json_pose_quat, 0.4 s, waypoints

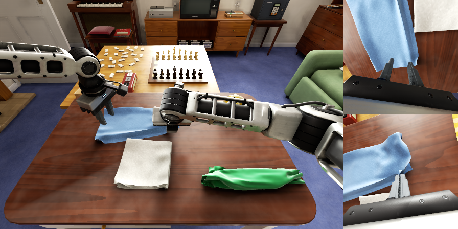R 485 5 853, 47 5 -88, 3 -100 -5, 2. L 496 226 879, 5 4 -100, -94 35 -4, 36. Base. Head 0 46. Camera 121 0 1276, 70 0 -72, 0 -100 0
{"right": {"position": [0.485, 0.005, 0.853], "rotation": [0.026, -0.970, -0.010, -0.240], "gripper": 0.002}, "left": {"position": [0.496, 0.226, 0.879], "rotation": [0.032, -0.570, 0.821, 0.000], "gripper": 0.036}, "base": [0.000, 0.000, 0.000], "head": [0.000, 0.799]}

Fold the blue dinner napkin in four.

{"right": {"gripper": 0.004}, "left": {"position": [0.470, 0.259, 0.865], "rotation": [0.008, -0.675, 0.738, 0.000]}}
